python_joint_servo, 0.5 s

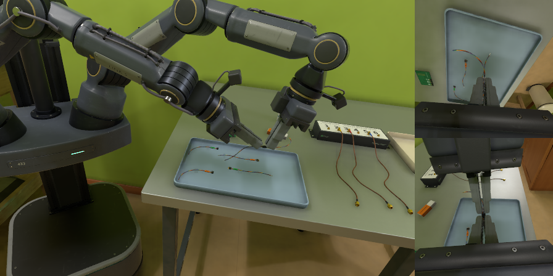R joints -61 77 -23 49 44 20 141, 517 420 94, 41 71 -57, 87 -50 0, 4. L joints 21 47 -11 39 -1 100 33, 536 453 95, -15 -26 -95, 87 -50 0, 4. Torso joints 378. Camera 899 42 416, -72 46 -53, 50 86 8
right.servo_j([-1.059, 1.343, -0.406, 0.858, 0.770, 0.353, 2.459])
right.gripper.move(0.004)
left.servo_j([0.366, 0.821, -0.187, 0.674, -0.011, 1.742, 0.573])
left.gripper.move(0.004)
torso.move(0.378)

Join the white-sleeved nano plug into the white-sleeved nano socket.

right.servo_j([-1.056, 1.330, -0.388, 0.882, 0.774, 0.333, 2.438])
right.gripper.move(0.000)
left.servo_j([0.367, 0.823, -0.185, 0.675, -0.007, 1.748, 0.573])
left.gripper.move(0.000)
